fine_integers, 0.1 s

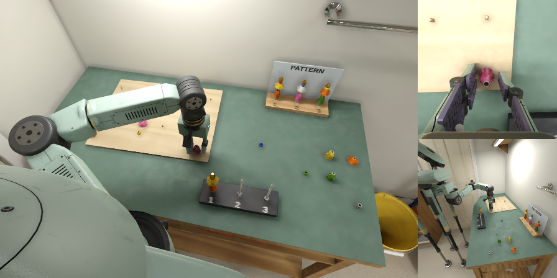R 612 6 38, 0 0 -100, 0 -100 0, 35. Base. Camera 178 -151 738, 56 15 -82, 22 -97 -2
61242,603,3819,31404,41,49,3482,0,0,0

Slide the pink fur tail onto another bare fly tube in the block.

61246,607,3803,31406,43,51,0,7,0,0
